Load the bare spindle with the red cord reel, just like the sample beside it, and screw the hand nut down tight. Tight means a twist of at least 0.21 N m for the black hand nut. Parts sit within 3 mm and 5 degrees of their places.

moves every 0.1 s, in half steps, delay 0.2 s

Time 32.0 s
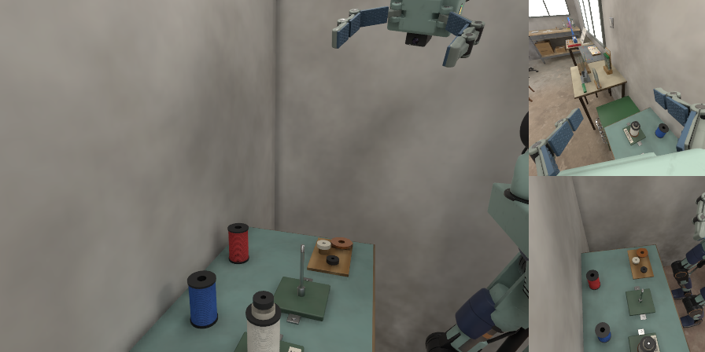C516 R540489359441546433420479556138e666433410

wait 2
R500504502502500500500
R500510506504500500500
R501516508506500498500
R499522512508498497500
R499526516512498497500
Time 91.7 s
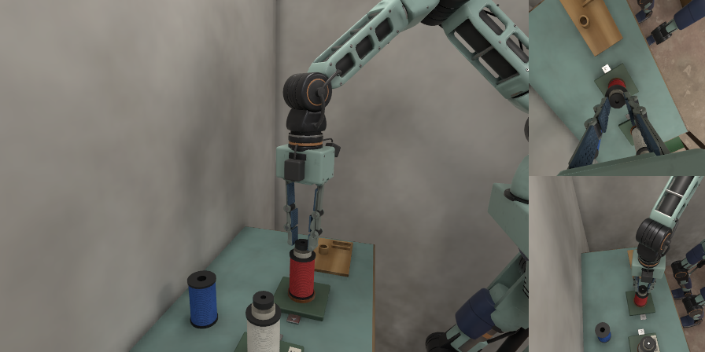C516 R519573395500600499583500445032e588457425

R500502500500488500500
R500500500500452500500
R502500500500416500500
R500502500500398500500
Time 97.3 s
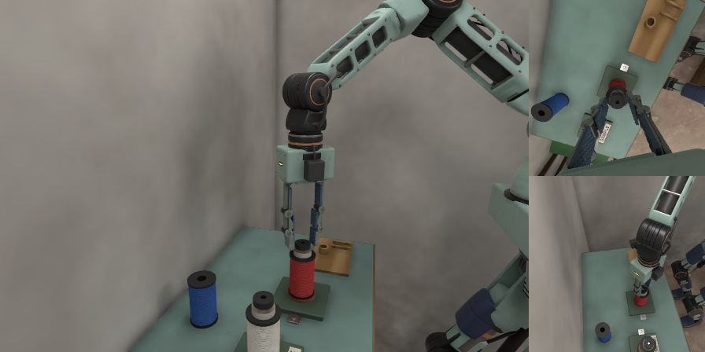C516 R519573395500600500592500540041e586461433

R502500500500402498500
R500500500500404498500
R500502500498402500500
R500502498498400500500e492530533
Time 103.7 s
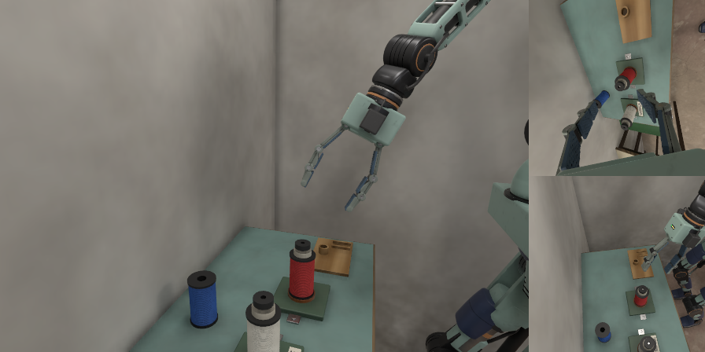C516 R532549396453588496586545477085e631433417

hold
hold
hold
hold
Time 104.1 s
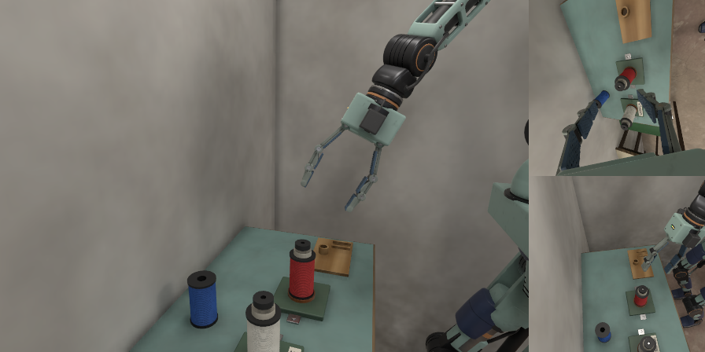C516 R532549396453588496586545477085e631433418

hold
hold
hold
hold
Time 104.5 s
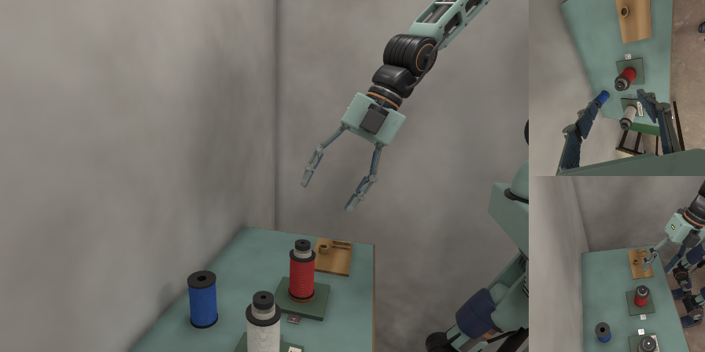C516 R532549396453588496586545477085e631433418

done
